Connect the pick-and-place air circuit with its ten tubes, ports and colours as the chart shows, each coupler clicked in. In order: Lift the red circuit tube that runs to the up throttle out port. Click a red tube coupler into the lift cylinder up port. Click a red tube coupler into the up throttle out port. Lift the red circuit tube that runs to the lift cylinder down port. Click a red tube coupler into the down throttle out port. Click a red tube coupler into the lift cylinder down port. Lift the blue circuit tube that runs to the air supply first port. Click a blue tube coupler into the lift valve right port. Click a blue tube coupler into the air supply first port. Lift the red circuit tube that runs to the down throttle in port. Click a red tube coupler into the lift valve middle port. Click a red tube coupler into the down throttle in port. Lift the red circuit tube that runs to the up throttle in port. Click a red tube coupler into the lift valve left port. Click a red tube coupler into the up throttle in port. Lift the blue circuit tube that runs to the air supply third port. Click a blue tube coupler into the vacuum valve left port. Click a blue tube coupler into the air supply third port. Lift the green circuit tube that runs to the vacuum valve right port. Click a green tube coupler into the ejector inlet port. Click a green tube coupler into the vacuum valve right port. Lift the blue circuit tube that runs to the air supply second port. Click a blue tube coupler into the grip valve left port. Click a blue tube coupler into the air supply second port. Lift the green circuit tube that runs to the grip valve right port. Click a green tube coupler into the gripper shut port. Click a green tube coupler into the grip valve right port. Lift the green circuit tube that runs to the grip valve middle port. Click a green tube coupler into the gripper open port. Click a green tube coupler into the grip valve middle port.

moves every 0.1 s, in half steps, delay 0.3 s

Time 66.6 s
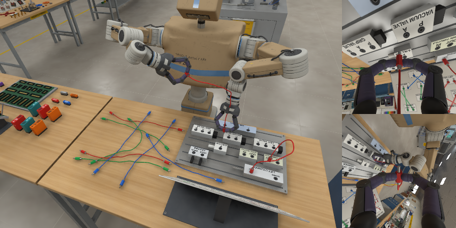C543 R514620435582556515547421539007t500488630i500511629e436588485 L561691421482591463584495447007t500513630i500489630e615601426

R536538465445484503500 L581506438497456505500
R535540466445484503500 L560510436499460506500
R534540468446484504500 L536510438499468506500
R533540467446484504500 L514508446499482502500
R532542469446484504500 L501506458
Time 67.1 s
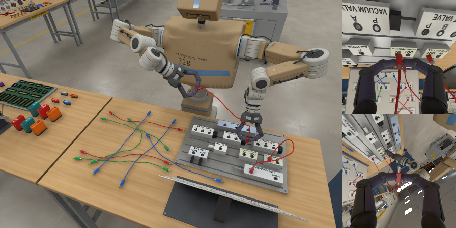C543 R525632424578563497540454579007t500488630i500511629e442588482 L584694404493590457599500486007t500513630i500489630e636607433

R528546476451486504500 L498502479
R523548481458488503500 L498498495497500501500
R514530491475494501500
hold
hold
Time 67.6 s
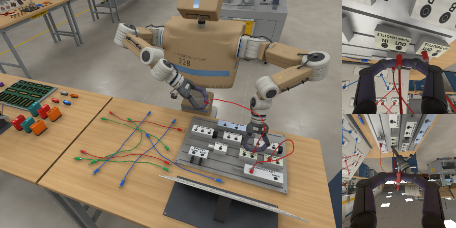C543 R533644415577561481527496596007t500488630i500511629e446592479 L586696394496590456600502494007t500513630i500489630e636609433

hold
hold
hold
R496498503 L496496503
L495496504
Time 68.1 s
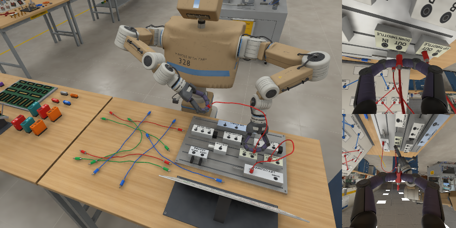C543 R533646415577560479527500596007t500488630i500511629e446593479 L586696394496590456600502494007t500513630i500489630e636609433

R496496503 L495496504
R496496503
hold
hold
L499502502498500499500
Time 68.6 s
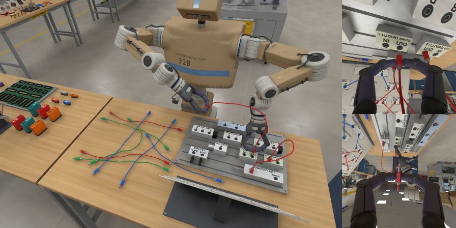C543 R533646415577560479527500596007t500488630i500511629e446593479 L585696394496590456600502494007t500513630i500489630e635609433

L499508502
L500510500498500499500
L500510500496500500500
L500508500
L499506502
L497504501
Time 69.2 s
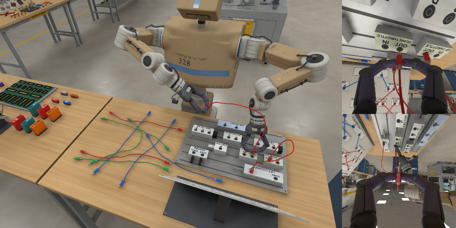C543 R533646415577560479527500596007t500488630i500511629e446593479 L585698394496589455600501494007t500513630i500489630e635610432

L497504501
L499504502
L498504504
L498504504
hold
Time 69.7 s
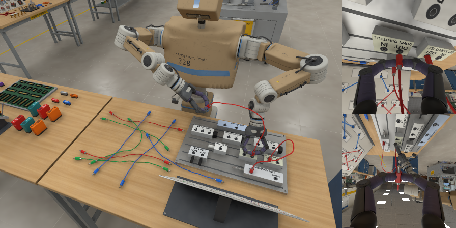C543 R533646415577560479527500596007t500488630i500511629e446593479 L585700393496589454600501494007t500513630i500489630e635612432

hold
L498508504497500501500
L500516504495500502500
L501516503495500502500
L501518503
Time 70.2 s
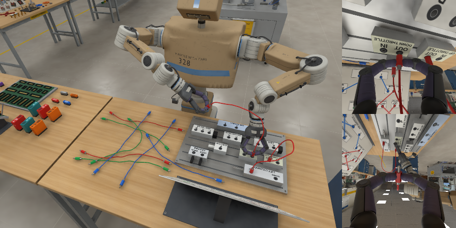C543 R533646415577560479527500596007t500488630i500511629e446593479 L585701393496588453600501494007t500513629i500489630e635613432

L501520503
L499518502
hold
hold
R499498502 L501508503
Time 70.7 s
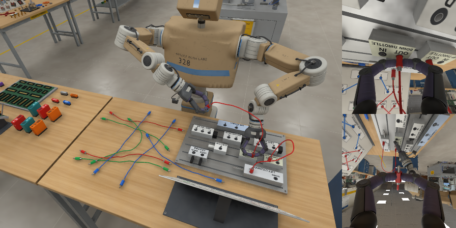C543 R532646415577560479527500596007t500488630i500511629e446593479 L585704393495587451600502494008t500514629i500489629e635615432

L500502504
L500498504
L500494504
hold
hold
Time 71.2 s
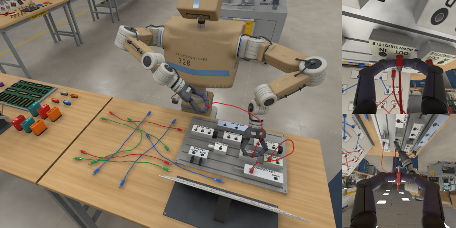C543 R533646415577560479527500596007t500488630i500511629e446594479 L585704393495587451600502494008t500514629i500489629e635615432

Lt500488492i500519488
Lt500496498i500507497
Lt500501500i500499500
Lt500503500i500497500
Rt500513492i500477479 Lt500505500i500495500
Lt500511501i500488500
Lt500508500
Lt500504500i500493500
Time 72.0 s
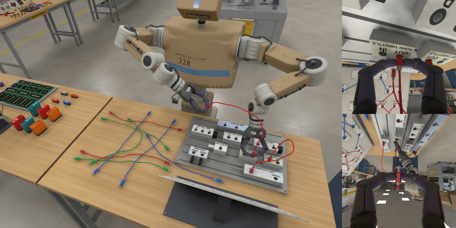C543 R533646415577560479527500596007t500488630i500511629e446593479 L585703393495587451600502494012t500516630i500487630e636614432

hold
hold
hold
Li500501500
L499492506
L500476518
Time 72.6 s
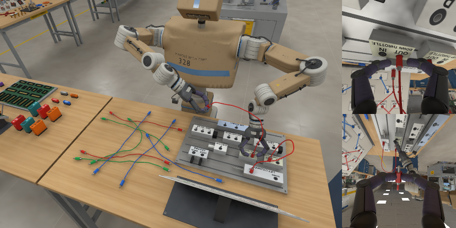C543 R533646415577560479527500596007t500488630i500511629e446593479 L585703393495587451600502494031t500524630i500476630e636614432

L501454530
L500432538502502505500
L495418540503504511500
L475414535503506515500
L451414529505508521500
L437416526507508522500e503460513
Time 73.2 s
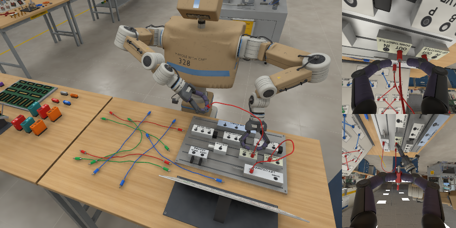C543 R532646415577560479527500596007t500488630i500511629e446593479 L586692400492587452600505493030t500524630i500477630e641608436

L430416527506508523500e497460510
L430418527506508523500e494466508
L430418527506510523500e494470508
L433420526506510523500
L431418525506508523500
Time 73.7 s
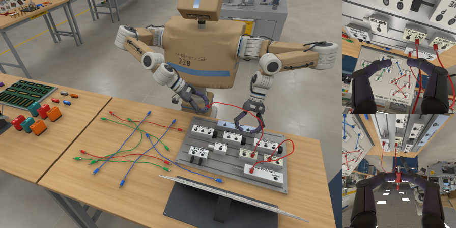C543 R532646415577560479527500596007t500488630i500511629e446593479 L571670407472586456596525487030t500524630i500477630e642598440

L431418525506508523500
L431418525504510522500
L434422524504510522500
L436430523504508522500
L444456514503506515500e479484494
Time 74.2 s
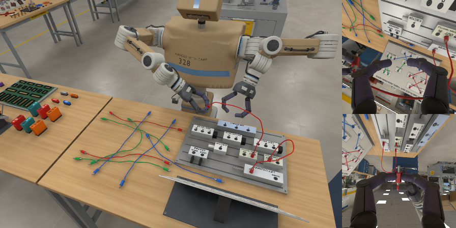C543 R533646415577560479527500596007t500488630i500511629e446594479 L553649413452580464588545482030t500524630i500477630e639591441

L450480506502504510500
L470494501
L490498502
hold
hold
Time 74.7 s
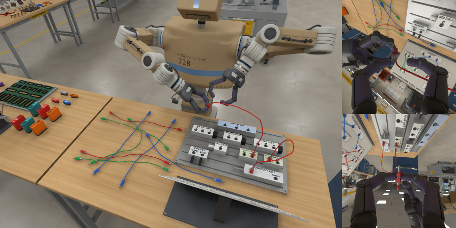C543 R532646415577560479527500596007t500488630i500511629e446594479 L538637417439573469580557479030t500524630i500477630e634587440

L489506499501500503500
L480516494504500506500
L477522493503502508500
L480520492501502507500
L480516494
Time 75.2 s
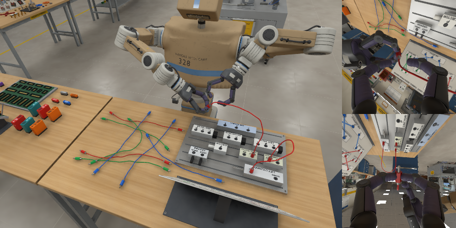C543 R533646415577560479527500596007t500488630i500511629e446594479 L536639416438572470578558479030t500524630i500477630e633589438

L483512498501500503500
L489506499
hold
L500498504
hold
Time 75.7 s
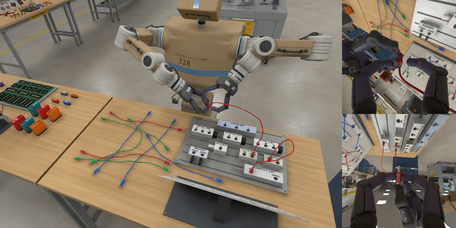C543 R533646415577560479527500596007t500488630i500511629e446593479 L531644414435570471576562479030t500524630i500477630e631592435

Lt500495500i500504501
hold
L499498502t500496500i500505500
Lt500497500i500505500
Li500505500
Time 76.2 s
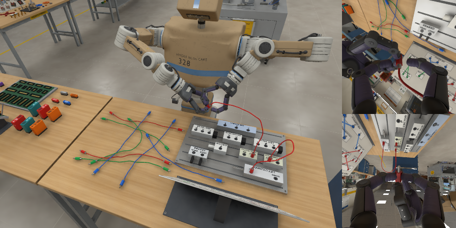C543 R533646415577560479527500596007t500488630i500511629e446593479 L531644414434570471575562479026t500521630i500479631e631592435

Lt500497500i500505500
Ri500477480 Lt500497500i500505500
Lt500496500i500501500
Lt500496500
Lt500501500i500501499
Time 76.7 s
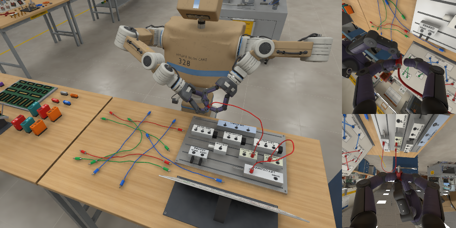C543 R533646415577560479527500596007t500488630i500511629e446594479 L531644414434570471575562479014t500517630i500486631e631593435

Lt500498498i500508496
Li500509496
Lt500497498i500507497
Lt500496498i500507497
Li500507497
Rt500510494i500482486 Lt500495497i500508496
Rt500504498i500493496 Li500509495
Rt500499500i500501500 Lt500494497i500510495
Rt500497500i500503500 Li500511495
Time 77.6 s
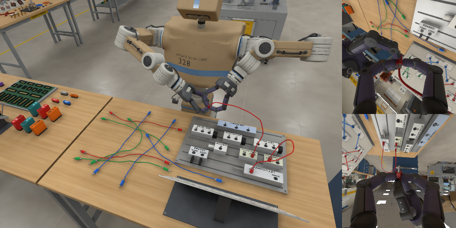C543 R533646415577560479527500596007t500488630i500511629e446594479 L531644414434570471575562479008t500514629i500488630e631593435

Rt500495500i500505500 Lt500493496i500511494
Rt500491501i500509500 Lt500492496i500512494
Rt500494500i500507501 Li500513493
hold
Lt500491495i500514492
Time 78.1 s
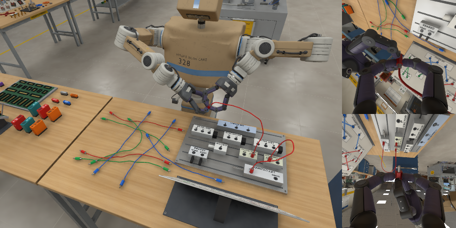C543 R533646415577560479527500596018t500482630i500516629e446593479 L531644414435570471576562479008t500514629i500489630e631593435

Li500515491
Lt500490494i500516490
hold
R495498504 Lt500489494i500517490
R479504510 Lt500488493i500518489
R459506515 L503496504
R435492521504506506500e463476524 L520488508499502497500i500519487
R421478527509512514500 L542484515499506493500
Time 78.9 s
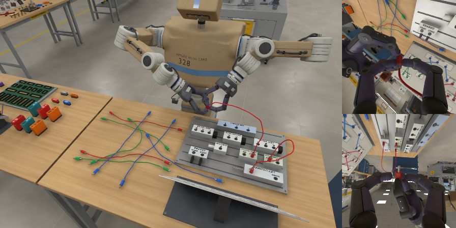C543 R531646415577560479527500596026t500478630i500521630e444594479 L531644414434570471575562479007t500513630i500489630e631593435

R416492533515516519500 L565494527497512487500t500487492i500521486
R411522533519520523500 L580512537497518483500
R414542532520522526500 L586526538498522481500t500486491i500522485
R416552531519522528500 L592532531498524481500
R421556531519522528500 L596532515497524483500t500485490i500523484
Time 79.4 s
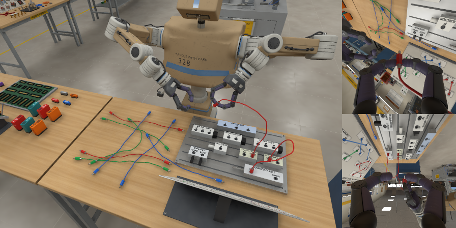C543 R511647422566571476538495592026t500478630i500521630e434585488 L544644419438574475578556472007t500513630i500489630e642594441

R422560530519524528500e503486508 L599534499498526486500
R422562530519524528500e508490502 L600534484498528486500t500484489i500524482
R426562530520522526500e509498496 L599532474497526487500
R425566529520522526500e505510489 L598532467495526488500
R425566529519522525500e504520484 L594534461494528490500
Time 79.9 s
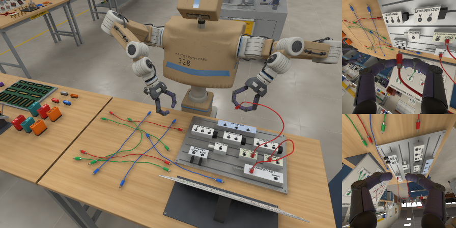C543 R489663430542588479559491580026t500478630i500521630e432582492 L571653420444582487576544452007t500513630i500489630e657607453

R426566530518524527500e502530479 L593534455493528492500
R429568529519524528500e507536474 L590534452491528491500
R432570528519524528500e511544470 L587536448488528492500
R436570523519522525500e512550468 L583538444488528494500
R452568518514516521500e514550469 L576542440488526494500
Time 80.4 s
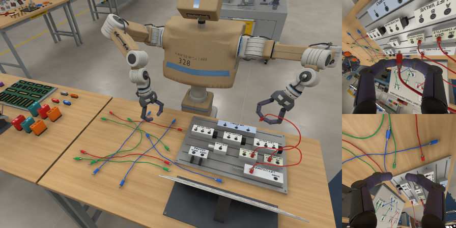C543 R469682437517598490576494564026t500478630i500521630e431587488 L596663409447585496564537432007t500513630i500489630e661612457

R470562514509512514500e512552472 L568546434486526493500e458472449
R486536509504506509500e506536483 L558548426483528494500e443472437
R494510504e506514492 L550548420480528494500
L537554415480528494500
L518558413479530494500
